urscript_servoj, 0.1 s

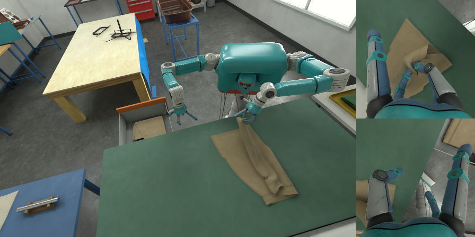R joints 78 76 -61 89 -83 98 33, 494 -406 409, 0 0 -100, -100 3 0, 66, tips 0 -40 123, 92 0 112, 0 40 123, -96 0 109. L joints 104 39 -83 105 -86 56 -68, 440 -30 396, 18 -40 -90, -92 -39 -1, 1, tips 0 0 122, 85 0 118, 0 -14 122, -83 0 119. Torso joints 381. Base. Camera 1125 -185 1190, -61 -23 -76, -22 97 -12
servoj([1.3606, 1.3341, -1.0599, 1.5586, -1.4418, 1.7044, 0.5711]) # right
rq_move(121) # right
set_thumb([0.000, -0.040, 0.123]) # right
set_index([0.092, 0.000, 0.112]) # right
set_middle([0.000, 0.040, 0.123]) # right
set_ring([-0.096, 0.000, 0.109]) # right
servoj([1.8079, 0.6792, -1.4529, 1.8244, -1.5049, 0.9788, -1.1860]) # left
rq_move(253) # left
set_thumb([0.000, 0.000, 0.122]) # left
set_index([0.085, 0.000, 0.118]) # left
set_middle([0.000, -0.014, 0.122]) # left
set_ring([-0.083, 0.000, 0.119]) # left
set_torso([0.381])
set_base([0.000, 0.000, 0.0000])

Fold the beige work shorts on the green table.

servoj([1.3588, 1.3423, -1.0579, 1.5612, -1.4397, 1.7049, 0.5660]) # right
set_thumb([0.000, -0.041, 0.122]) # right
set_index([0.096, 0.000, 0.108]) # right
servoj([1.8224, 0.7276, -1.4767, 1.8728, -1.5140, 0.9644, -1.1345]) # left
rq_move(255) # left
set_thumb([0.000, -0.021, 0.104]) # left
set_middle([0.000, 0.017, 0.099]) # left
set_ring([-0.085, 0.000, 0.117]) # left
set_torso([0.380])
set_base([0.001, 0.002, -0.0308])
